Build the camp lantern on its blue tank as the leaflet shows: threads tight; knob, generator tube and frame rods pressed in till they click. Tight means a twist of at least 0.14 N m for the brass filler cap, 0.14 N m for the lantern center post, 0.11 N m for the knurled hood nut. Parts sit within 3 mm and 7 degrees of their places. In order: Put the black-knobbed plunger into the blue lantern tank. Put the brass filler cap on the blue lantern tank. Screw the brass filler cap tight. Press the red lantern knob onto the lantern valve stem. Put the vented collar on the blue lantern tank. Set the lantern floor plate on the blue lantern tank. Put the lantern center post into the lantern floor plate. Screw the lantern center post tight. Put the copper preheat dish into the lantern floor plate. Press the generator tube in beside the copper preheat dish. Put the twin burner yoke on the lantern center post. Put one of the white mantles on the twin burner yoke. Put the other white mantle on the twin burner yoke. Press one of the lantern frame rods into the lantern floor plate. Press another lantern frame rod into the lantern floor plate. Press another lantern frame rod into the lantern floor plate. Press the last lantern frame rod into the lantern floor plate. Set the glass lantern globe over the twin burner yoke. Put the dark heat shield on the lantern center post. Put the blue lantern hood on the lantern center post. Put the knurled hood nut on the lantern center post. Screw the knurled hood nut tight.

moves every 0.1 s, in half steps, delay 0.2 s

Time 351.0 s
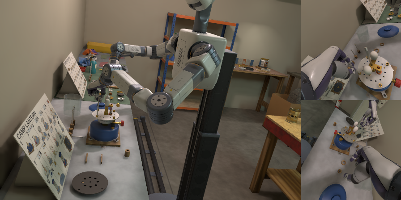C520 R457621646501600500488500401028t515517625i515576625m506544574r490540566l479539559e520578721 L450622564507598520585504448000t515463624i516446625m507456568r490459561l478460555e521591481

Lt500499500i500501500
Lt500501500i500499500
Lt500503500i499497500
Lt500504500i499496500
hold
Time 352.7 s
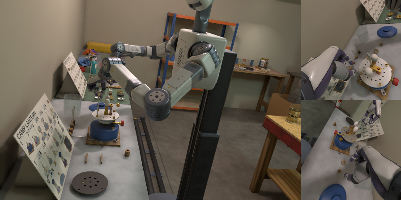C520 R457621646501600500488500401028t515517625i515576625m506544574r490540566l479539559e520578721 L450615564511598518585500447006t515468624i516438625m507456574r490460566l479461560e518588481

hold
Lt500495500i500504500
hold
L500500500498500499500i500504500
Lt500496500i500505500
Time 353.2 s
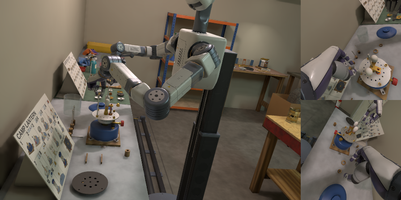C520 R457621646501600500488500401028t515517625i515576625m506544574r490540566l479539559e520578721 L450615564511598518585500447003t515466624i516440625m507456574r490460566l479461560e518588481

Lt500496500
Lt500496500i501505500
Lt500496500i501505500
Lt501497499i501504499
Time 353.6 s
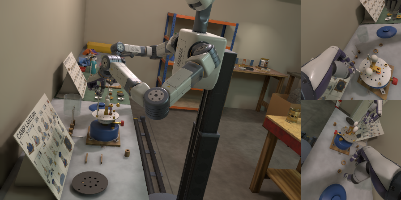C520 R457621646501600500488500401028t515517625i515576625m506544574r490540566l479539559e520578721 L450615564511598517585500447000t515462624i516444626m507456574r490460566l479461560e517587482

Lt501493497i501508496m500500497r500500498l500500498
Lt501491496i501510495r500500497
L500506500t501489496i501508496m500500497l501500497
L498512499t501487497i502510497m500500497r500500497
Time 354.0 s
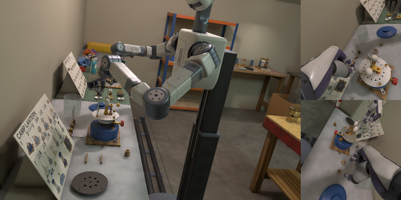C520 R457621646501600500488500401028t515517625i515576625m506544574r490540566l479539559e520578721 L450615564511598517585500447000t515462624i516447626m507456573r491460565l479461559e517587482

L500518500t501488497m500500497r500500497l501499497
L500526500t501489497m500500497
L500530500i501512496m500500497r499500497l500500498
Lm500500497l500500498
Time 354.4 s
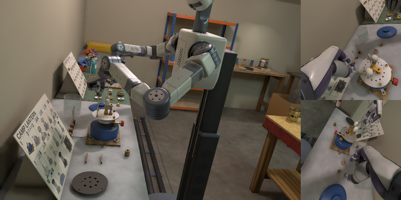C520 R457621646501600500488500401028t515517625i515576625m506544574r490540566l479539559e520578721 L450615564510598518585501447000t515460624i517446626m507456569r491460561l480460555e518588482

L501522498m500500497r500499497l500500498
L501510498
L501498498i502511496m500499497r500499498l500499498
L500488500
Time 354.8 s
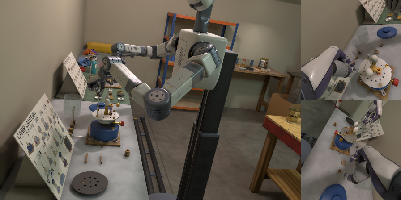C520 R457621646500600500488500401028t515517625i515576625m506544574r490540566l479539559e520578720 L450615564510598518585501447000t515461625i516447626m507456565r490459558l479460553e518588482

L500484500
Lr499498499l500499499
Lt501494498i501505498l500499500
Lt502493498i501506498m500500501r500499501
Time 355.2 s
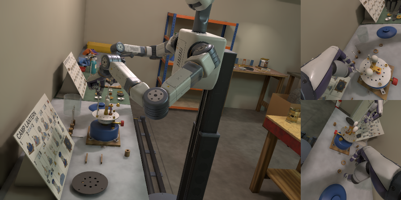C520 R457621646501600500488500401028t515517625i515576625m506544574r490540566l479539559e520578721 L450613564511598517585500447000t514458624i517451625m507455563r490459557l479459551e517587482

Lt502492497i501508497r500500501
R489506490500504500500t500512500i500489500 L504494493t502495498i501505498m500500502r500500501l500500501
R475514473499512497500i500488500 L513482479497502501500t501506500i499494500m500501505r500501504l501502502
R454526449497522495500t500503500i500499500 L530474455494504504500t501519501i498480501m500502508l501502506
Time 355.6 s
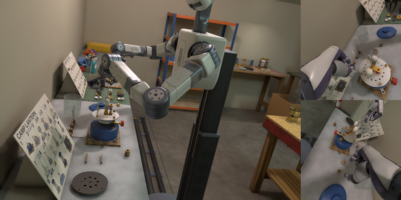C520 R457621646501600500488500401028t515517625i515576625m506544574r490540566l479539559e519578720 L450613564511598517585499447000t514459624i517449625m507455564r490458557l478458551e517587481

R434536425496530494500t501507499i501495499m500500498r500500499l500500499 L546478425491504508500t501524501i498475501m499501508r500502507l500501504
R422542411496536494500t500502499i500497499m500500501r499500500l500499500 L561482405489506509500t501519500i499481500m499500506l500501502
R416546404494540492500t500507499i500492499m500500498r500500499l500500499 L569484394487506508500m500500502r500501505l500500502
R416546404494540494500m500500497r500500497l500500497 L568482398487508508500m500500501r500500502
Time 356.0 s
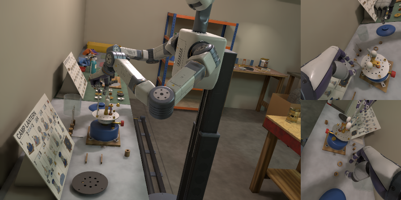C520 R446627635504600497471498404013t515528624i516567625m506544573r490540565l479539559e509589708 L457608553507599512584500445020t515478625i515429626m506457572r490459563l478460556e528582470

R415548406494540494500l501500497 L564484403487508506500m500500501
R415546408493540496500t500499500i500501500m500500502r500500502l500500501 L554486421490506505500l500500502
R413548408493542496500t500497501i500503501m500499503r500500502l500500502 L541490442492504504500
R417548409492542497500 L522494465495502503500
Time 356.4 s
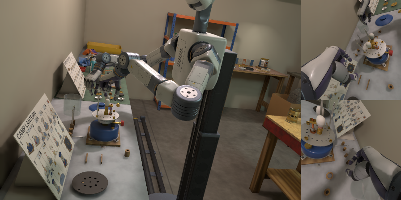C520 R429637615509599491446497416005t515532624i516561624m507544570r490540563l479539556e498598689 L470605531502600503581500441028t515483624i515424626m506457574r490460566l478460558e548571457

R420546412492540497500m500500502r500500501l500500501 L508498484
R440546427494530500500 Ll501500500
R468546449496518501500
R492536474
